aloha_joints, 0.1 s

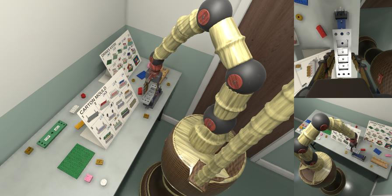R joints 22 4 45 101 1 30 59, 456 -166 151, 0 1 -100, -99 -15 0, 57. Torso joints 299. Base. Camera 99 542 993, 31 -58 -75, -81 -58 11
[0.377, 0.068, 0.793, 1.757, 0.013, 0.528, 1.030, 0.43, 0.299, 0.000, 0.000, 0.000]

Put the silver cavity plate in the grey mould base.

[0.465, 0.126, 0.774, 1.688, -0.012, 0.545, 0.956, 0.36, 0.299, 0.000, 0.000, 0.000]
